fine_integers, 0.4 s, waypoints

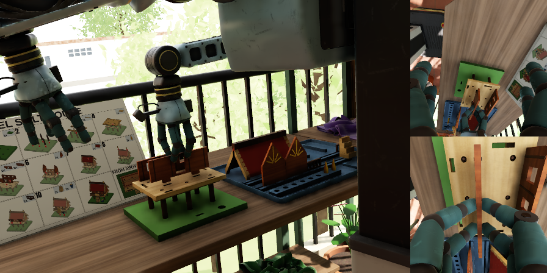R 427 1 150, -1 -4 -100, 98 -20 0, 0, tips 18 -8 130, 19 9 130, -19 9 130, -19 -7 130. L 424 277 258, 2 -21 -98, 100 7 0, 112, tips 19 66 131, 19 -66 131, -19 -66 131, -19 66 131. Base. Camera -298 556 398, 73 -65 -23, -68 -73 -11
42684,57,14961,24104,19735,-564,1,1832,-763,13001,1857,859,13033,-1857,926,13025,-1857,-695,13036,42351,27738,25781,20245,21798,-2171,11170,1857,6595,13080,1857,-6585,13103,-1857,-6590,13101,-1857,6579,13105,0,0,0

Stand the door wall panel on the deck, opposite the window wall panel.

42728,125,14125,24050,19570,-582,0,1835,514,12314,1857,-1282,11833,-1857,-1208,11855,-1857,1332,11919,42346,27759,25775,20240,21795,-2155,11112,1857,6595,13082,1857,-6617,13107,-1857,-6618,13108,-1857,6644,13094,-9,7,0
